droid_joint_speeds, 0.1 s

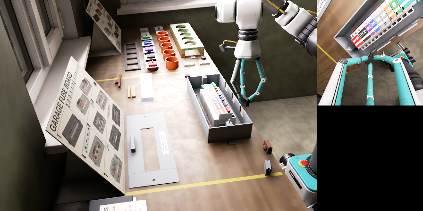R joints 147 22 -109 101 -53 73 48, 494 73 118, 0 16 -99, -93 -36 -6, 17, tips 0 -13 201, 14 8 200, -14 8 199. Torso joints 132. Base. Camera 856 874 666, -6 -83 -56, -99 12 -6

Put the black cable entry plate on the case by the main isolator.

[-0.02, 0.16, -0.15, 0.12, 0.07, -0.17, 0.64, 0.99, 0.000, 0.000, 0.000, 0.000, 0.000, 0.000, 0.000, 0.000, 0.000, 0.000, 0.000, 0.000, 0.00]
